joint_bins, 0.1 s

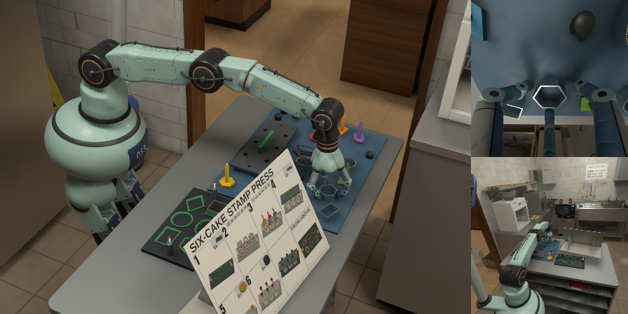R joints 8 67 31 1 70 -61, 718 -101 31, 11 -1 -99, 61 79 6, 58, tips 0 -37 147, 32 18 147, -32 19 146. Torso joints 303. Base. Camera 869 -1511 1211, -23 76 -61, 95 30 2

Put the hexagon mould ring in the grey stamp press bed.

128 128 128 128 128 128 86 128 130 128 126 127 128 131 126 128 128 128 128 128
